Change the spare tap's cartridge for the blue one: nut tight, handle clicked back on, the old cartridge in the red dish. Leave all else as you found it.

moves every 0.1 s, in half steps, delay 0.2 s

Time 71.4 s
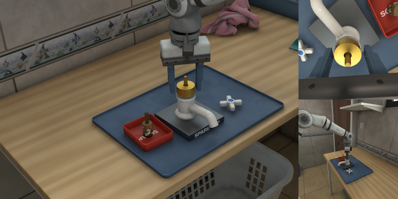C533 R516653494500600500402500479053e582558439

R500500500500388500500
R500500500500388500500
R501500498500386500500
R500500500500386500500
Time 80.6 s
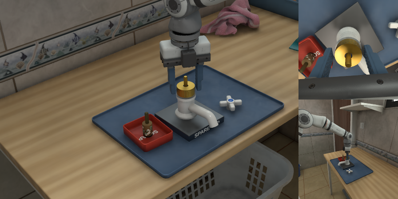C533 R516653494500600500597500525053e582558439

hold
R501500498
hold
R500500500500500500460
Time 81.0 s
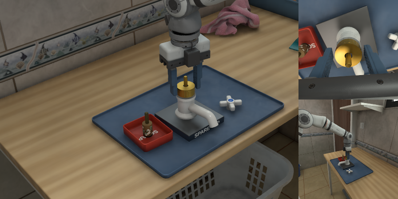C533 R516653494500600500591500542053e582558439

R500498500500500500460
R500500500500500500460
R500500500500500500460
R500500500500506500490
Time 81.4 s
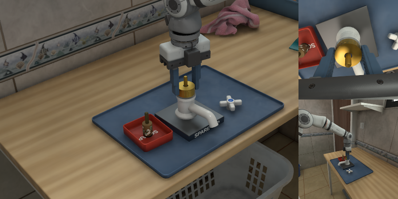C533 R516653494500600500591500542044e582558439

R500500500500530500490
R500500500500558500490
R500500500500584500500
R500500500500602500500
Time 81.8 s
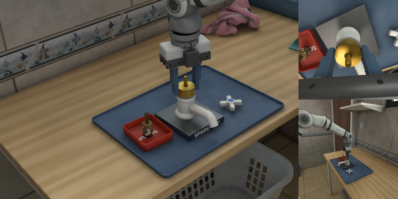C533 R516653494500600500595500530043e582558439

R500500500500610500500
R500500500500610500500
R498500499500610500500
R498500499502610501500
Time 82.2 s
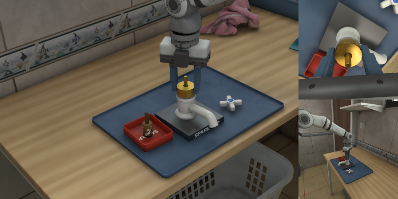C533 R516653494500600500592500461043e582558439

R498500499502610501500
R498500499502610501500
R498500499501612503500
R498500499502612501500
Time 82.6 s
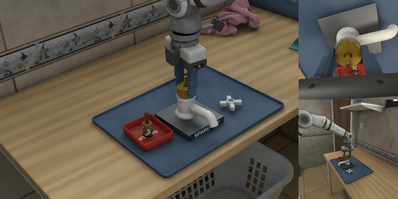C533 R516653494500600500540500408043e582558439

R497500501502612501500
R497500501502610501500
R497500501502610501500
R497500501502610501500
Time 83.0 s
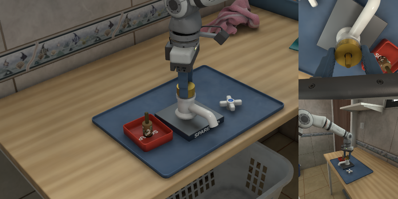C533 R516653494500600500464500407043e582558439

R499500502502610501500
R499500502502612501500
R499500502502612501500
R499500502502608501500
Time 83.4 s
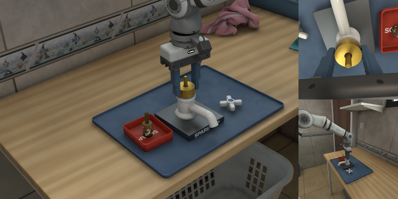C533 R516653494500600500409500458043e582558439

R499500502500598500500
R499500502500584500500
R499500502500568500500
R499500502500556500500
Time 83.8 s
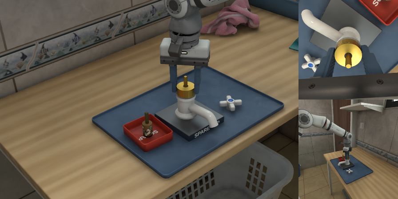C533 R516653494500600500404500528043e582558439

R499500502500552500500
R499500502500550500500
R499500502500550500500
R501500503500550500500
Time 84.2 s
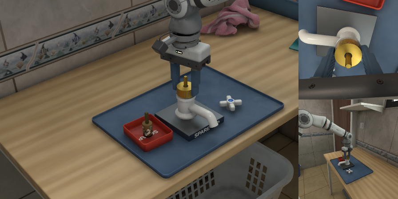C533 R516653494500600500423500564043e582558439

R501500503500550500500
R501500503500550500500
R500500500500552500500
R498500499502550501500
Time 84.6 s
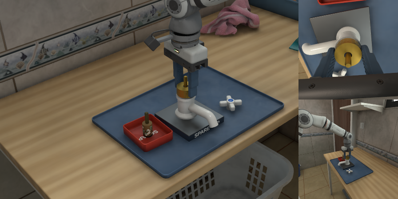C533 R516653494500600500445500583044e582558439

R500500500500484500500
hold
hold
hold
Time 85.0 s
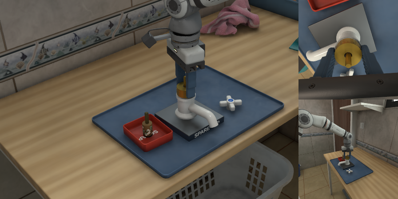C533 R516653494500600500456500590044e582558439

hold
R500500500500498500514
hold
hold
hold
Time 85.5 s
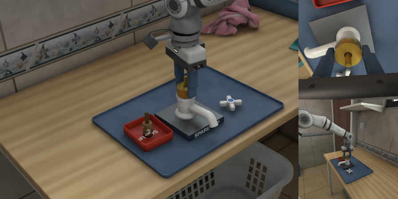C533 R516653494500600500454500589051e582558439

R502492501
R502478501
R500460500
R500444500
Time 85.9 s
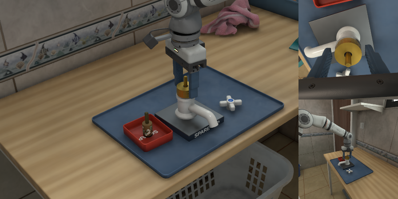C533 R516653494500600500453500588057e582558439

R504448501500498500500
R515472505500496500500
R532504510500492500500
R555534520500482500500
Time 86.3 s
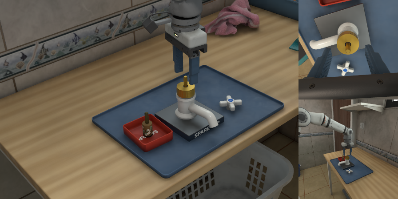C533 R516643495500600500453500588057e584556437

R572552525500474500500
R581562528500468500500
R581564528501466498500
R579564527501466498500
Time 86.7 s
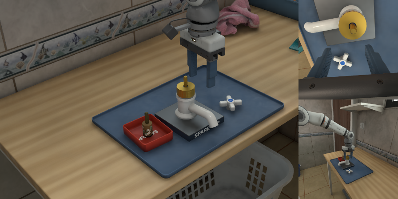C533 R526649498500600500443500582057e589554438

R568558524500472500500
R551542516500484500500
R530524510500492500500
R513510504
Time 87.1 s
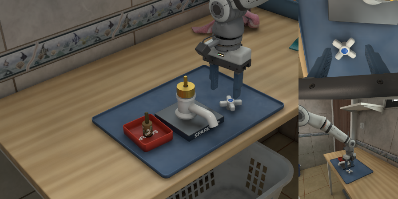C533 R543662504500600500425500566057e593554442

hold
hold
hold
R498514499
R498530499500502500500
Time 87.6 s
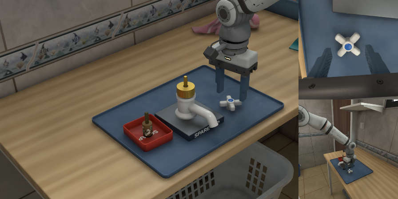C533 R545665505500600500424500565057e594554444

R498542499
R500538500
R501524498
hold
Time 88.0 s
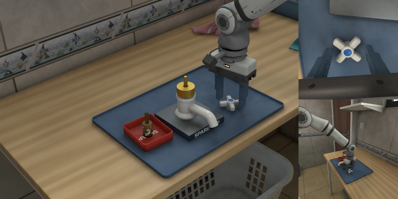C533 R545670505500600500424500566057e593556445

hold
hold
R500500500500500500460
R500500500500500500460
R500500500500500500460
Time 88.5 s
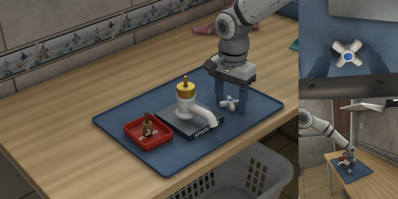C533 R545673505500600500424500566057e592557446

R500498500500500500460
R500498500500500500460
R500500500500500500463
R500500500
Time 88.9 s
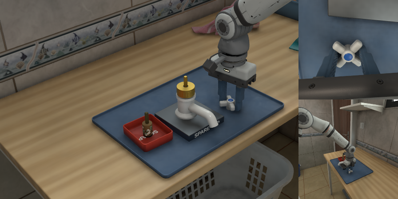C533 R545673505500600500424500566037e592557447

hold
R500490500
R500476500500498500500
R494452498500490500500
R485426495500480500500
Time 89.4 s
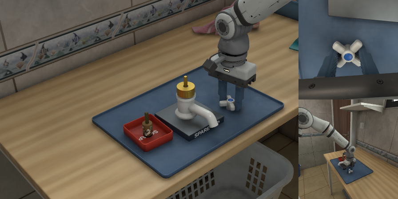C533 R545673505500600500424500566035e592557446

R470408490500468500500
R455406483500460500500
R440414479500454500500
R426424474500452500500
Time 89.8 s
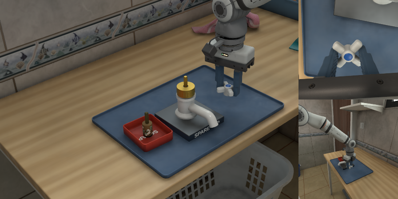C533 R542659504500600500417500555035e594553442

R419436472500456500500
R413450470500460500500
R423468473498470499500
R443488480498480499500
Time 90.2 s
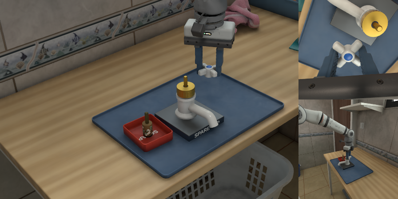C533 R528643499500600500403500526035e591552437

R468498490500490500500
R487500496
hold
hold
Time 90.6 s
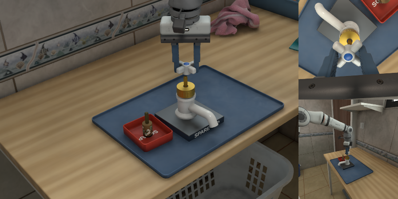C533 R516639495501600500401501511035e585555437

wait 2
R502508501
R502516501
R500522500
R500522500
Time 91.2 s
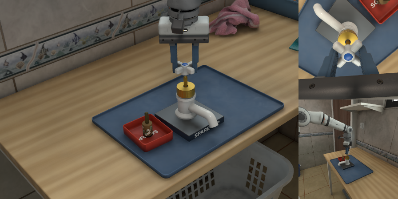C533 R516640494500600500401500510035e585555437

R500526500
R500532500
R500530500
R500532500
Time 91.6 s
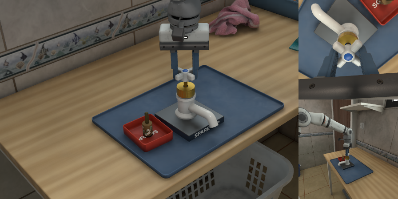C533 R516644494501600500401501510035e584556437

R500534500
hold
hold
R500524500
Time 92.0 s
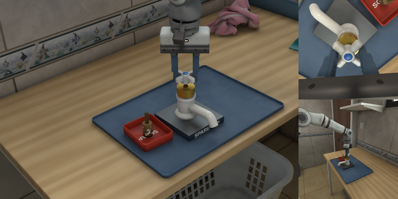C533 R516646494500600501401500510035e583557438

R500516500
R500506500
R500498500
R500496500
